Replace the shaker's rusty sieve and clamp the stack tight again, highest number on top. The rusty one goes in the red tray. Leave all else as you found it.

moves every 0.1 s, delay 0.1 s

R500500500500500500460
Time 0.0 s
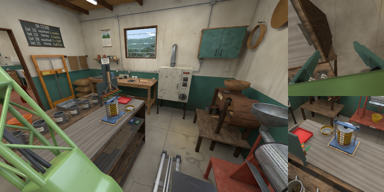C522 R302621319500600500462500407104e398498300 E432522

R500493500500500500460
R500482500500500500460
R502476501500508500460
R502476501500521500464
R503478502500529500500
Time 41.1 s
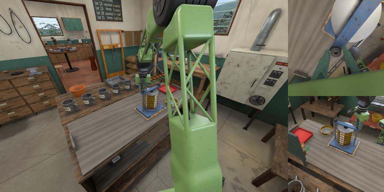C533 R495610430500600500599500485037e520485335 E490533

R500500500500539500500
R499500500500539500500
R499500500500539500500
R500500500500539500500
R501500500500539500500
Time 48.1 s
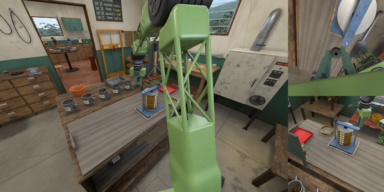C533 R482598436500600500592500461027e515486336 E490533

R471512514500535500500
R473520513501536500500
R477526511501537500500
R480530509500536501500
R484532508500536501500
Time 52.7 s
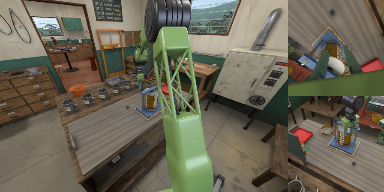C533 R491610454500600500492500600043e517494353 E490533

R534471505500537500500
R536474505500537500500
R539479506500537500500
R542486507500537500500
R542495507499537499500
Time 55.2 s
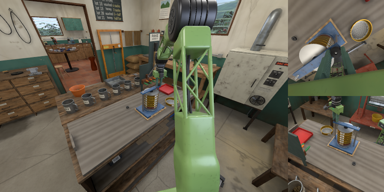C533 R531612460500600500595500531027e535495357 E490533

hold
hold
hold
R499500500500500500515
hold
hold
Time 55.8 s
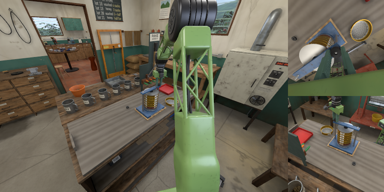C533 R531612460500600500595500531032e535495357 E490533

hold
R500495500
R500488500
R500482499
R500478499
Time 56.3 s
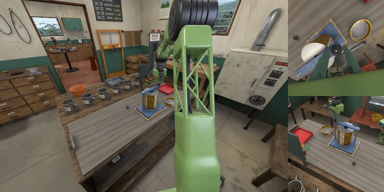C533 R531607460500600500595500531042e535494355 E490533

R500480500
R500486500
R500497500
R500508500
R500511501
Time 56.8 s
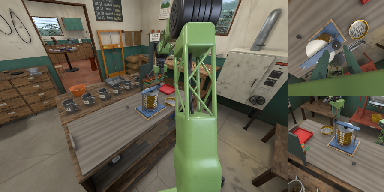C533 R531602460500600501595500531042e535493353 E490533

R500506500
hold
R500500500
hold
hold
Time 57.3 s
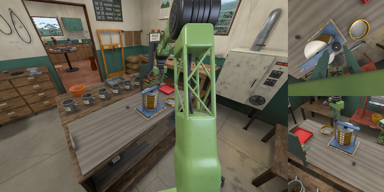C533 R531604460500600500595500531042e535494354 E490533

R500508500
R500516501
R500518501
R501515500
R501509500
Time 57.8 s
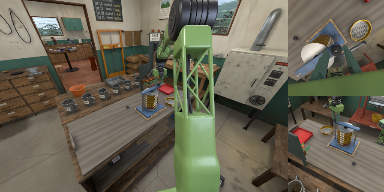C533 R531611460500600500595500531042e535495357 E490533

R500503500
hold
R500499500500500500460
R500500500500500500460
R500500500500500500460
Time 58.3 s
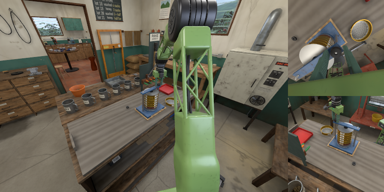C533 R531612460500600500595500531034e535495357 E490533

R500500500500500500467
hold
hold
hold
hold
R500499500500483500500
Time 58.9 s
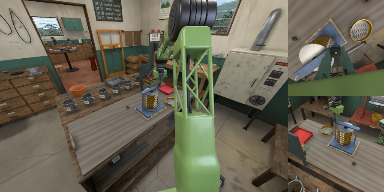C533 R531612460500600500595500531027e535495357 E490533

R500499500500466500500
R500499500500460500500
R499499500500460500500
R499499500500460499500
R499499500500460500500
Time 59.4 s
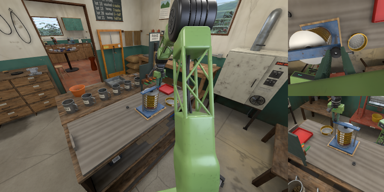C533 R531612460500600500564500577027e535496357 E490533

R500499500500460500500
R500499500500460500500
R499499500500460500500
R499499500500460500500
R499499500500460500500
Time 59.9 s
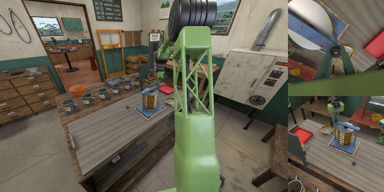C533 R531612460500600500484500599027e535496357 E490533

R499499500500461500500
R499499499500461500500
R499499499500460500500
R499499499500460500500
R499498499500460500500
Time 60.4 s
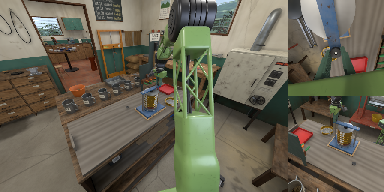C533 R531612460500600500420500560027e535496357 E490533

R499498499500460500500
R500498499500460500500
R500498499500460500500
R500498499500460500500
R499498499500460500500
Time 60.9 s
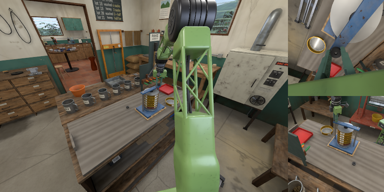C533 R531612460500600500401500487027e535496357 E490533

R500498499500461500500
R500498499500461500500
R500498499500460500500
R500498499500460500500
R500498499500460500500
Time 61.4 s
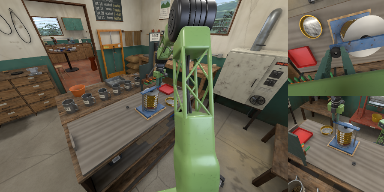C533 R531612460500600500432500427027e534496357 E490533

R500498499500460500500
R500498499500460500500
R500498499500460500500
R500498500500460500500
R500498500500461500500
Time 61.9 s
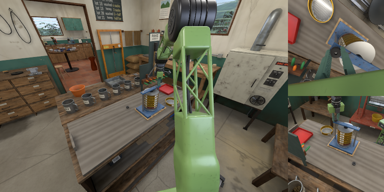C533 R531612460500600500510500401027e534496357 E490533

R500498500500461500500
R500498500500460500500
R500498500500460500500
R500498500500460500500
R500497500500460500500
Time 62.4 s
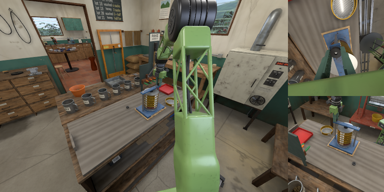C533 R531612460500600500571500430027e534495357 E490533

R500497500500460500500
R500497500500465500500
R500497500500481500500
hold
hold
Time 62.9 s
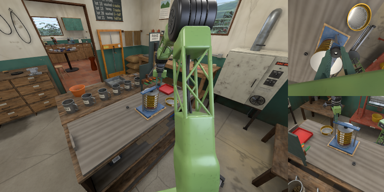C533 R531612460500600500599500485027e535495357 E490533

R500497500500500500510
hold
R500498500
hold
hold
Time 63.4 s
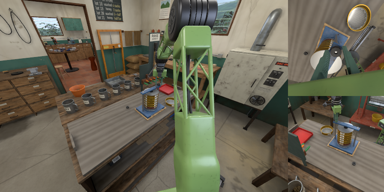C533 R531611460500600500599500485037e535495357 E490533

R500500499500512500500
R500500500500528500500
R500500500500537500500
R500501500500539500500
R500500500500539500500
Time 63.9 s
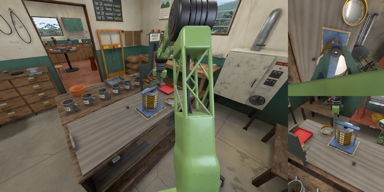C533 R531611460500600500584500445037e535495357 E490533

R500500500500539500500
R500500500500539500500
R500500500500539500500
R500500500500539500500
R500500500500539500500
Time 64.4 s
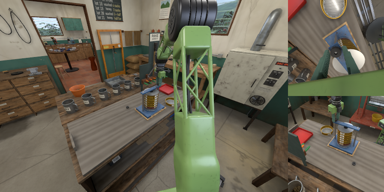C533 R531611460500600500530500405037e535495357 E490533

R500500500500539500500
R500500500500539500500
R500500500500539500500
R500500500500538500500
R500500500500538500500
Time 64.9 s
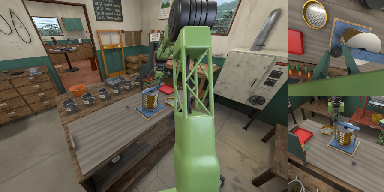C533 R531611460501600500450500413037e534495357 E490533

R500500500500539500500
R500500500500539500500
R500500500500539500500
R500500500500539500500
R500501500500539500500
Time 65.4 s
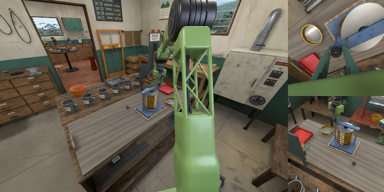C533 R531611460501600500407500464037e534495357 E490533

R500501500500539500500
R500500500501539500500
R500499500501539500500
R500500500500539501500
R500501500500539501500
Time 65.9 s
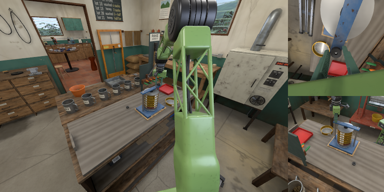C533 R531611460501600500407500538037e534495357 E490533

R500500500500539500500
R499499500500539500500
R500500500500539500500
R500500500500539500500
R500500500500539500500
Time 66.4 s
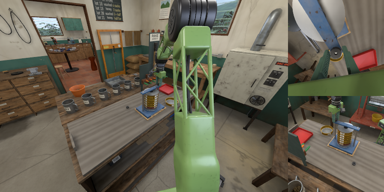C533 R531611460500600500466500594037e535495357 E490533

R500501500500538500500
R500500500500538500500
R500500500500539500500
R500500500500539500500
R500500500500539500500
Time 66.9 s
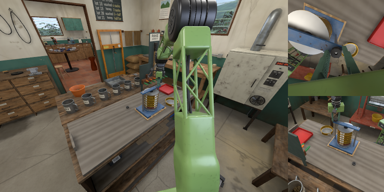C533 R531611460500600500532500595037e535495357 E490533

R500500500500539500500
R500500500500533500500
R500500500500517500500
hold
hold
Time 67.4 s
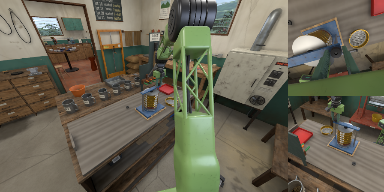C533 R531611460500600500580500560037e535496357 E490533

R500500500500500500463
hold
hold
hold
hold
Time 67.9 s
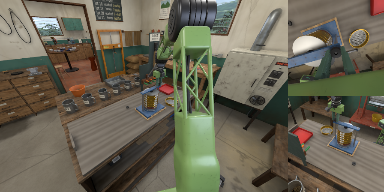C533 R531611460500600500580500560027e535496357 E490533

hold
R500500500500499500500
R500500500500486500500
R500500500500471500500
R500500500500463500500
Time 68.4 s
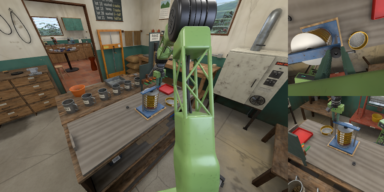C533 R531611460500600500565500576027e535496357 E490533

R500500500500461500500
R500500500500461500500
R500500500500461500500
R500500500500461500500
R500499500500461500500
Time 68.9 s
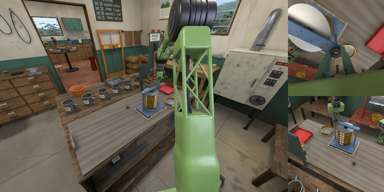C533 R531611460500600500495500600027e535496357 E490533

R500499500500461500500
R500499500500461500500
R500499500500461500500
R500499500500461500500
R500499500500461500500
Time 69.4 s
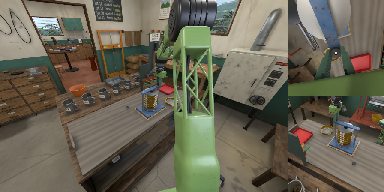C533 R531611460500600500433500575027e535495357 E490533

R500499500500461500500
R500499500500461500500
R500499500500461500500
R500499500500461500500
R500499500500461500500
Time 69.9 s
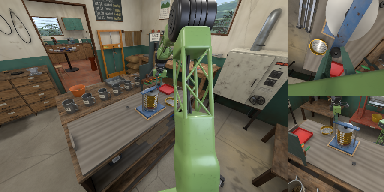C533 R531611460500600500400500509027e535495357 E490533

R500499500500461500500
R500499500500461500500
R500499500500461500500
R500499500500461500500
R500499500500461500500
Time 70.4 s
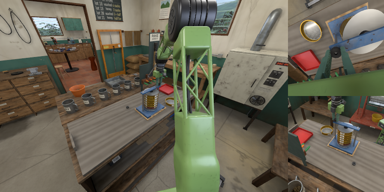C533 R531611460500600500421500438027e535495357 E490533

R500499500500461500500
R500499500500461500500
R500499500500461500500
R500498500500461500500
R500498500500461500500
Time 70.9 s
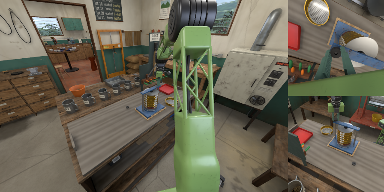C533 R531611460500600500493500400027e535495357 E490533

R500498500500461500500
R500498500500461500500
R500498500500461500500
R500498500500461500500
R500498500500461500500
